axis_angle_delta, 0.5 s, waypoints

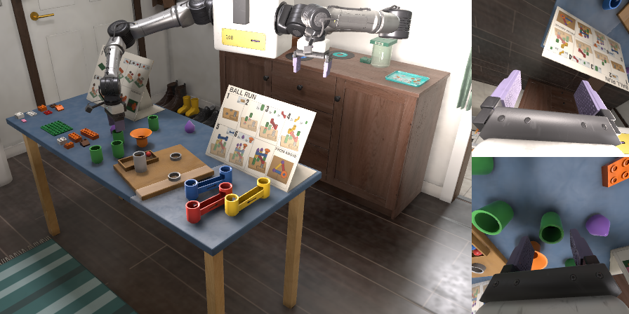R 493 -390 93, 0 0 -100, -44 -90 0, 64. L 354 405 420, 0 0 -100, 0 -100 0, 94. Base. Camera 1742 899 915, -75 -43 -50, -49 87 -1

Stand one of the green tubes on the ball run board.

right position: -0.2 -0.3 -3.0; rotation: 0.00 0.00 -1.00 12.0
left position: 0.0 0.0 0.0
base: 0.0 0.0 0.0
